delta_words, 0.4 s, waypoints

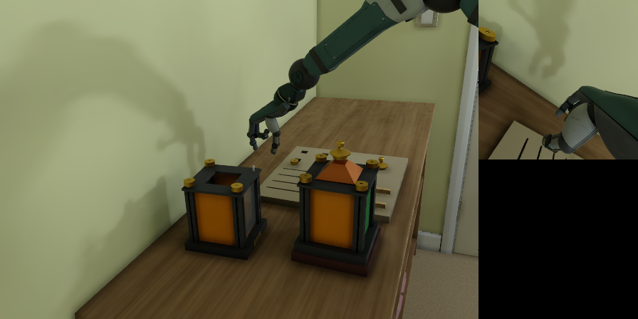R 42 436 1123, -1 100 0, -81 -1 59, 26, tips 15 18 124, 15 75 125, 7 43 74. Base. Camera 1353, -2 38 92, 100 6 0

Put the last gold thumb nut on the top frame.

R right 90 down 58 away 131 cw 13 open 1t500500500i500500500m500500500 B500500500
